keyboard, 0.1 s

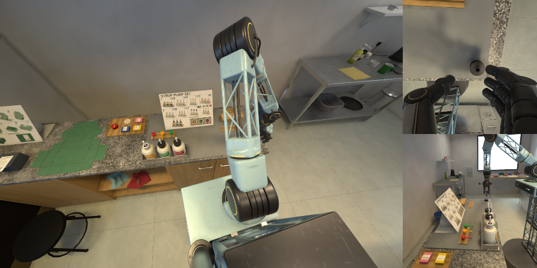R 409 821 545, 3 100 0, 99 -3 10, 65, tips 0 -45 176, 30 42 178, 0 43 178, -30 42 178. Base. Camera 940, 0 81 58, 100 0 0

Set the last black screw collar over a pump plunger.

> d5 f10 w1 x1
